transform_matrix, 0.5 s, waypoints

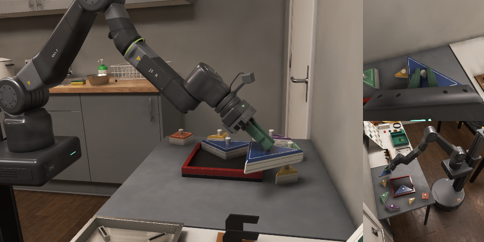R 825 -132 131, 72 -16 -68, -22 -98 0, 17. Base. Camera 770 -895 387, -20 95 -25, 98 19 -5
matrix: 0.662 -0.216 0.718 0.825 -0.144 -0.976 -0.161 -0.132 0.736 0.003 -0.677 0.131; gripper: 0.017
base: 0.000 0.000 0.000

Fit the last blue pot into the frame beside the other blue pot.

matrix: 0.563 0.375 0.736 0.787 0.213 -0.927 0.310 -0.010 0.799 -0.018 -0.602 0.130; gripper: 0.000
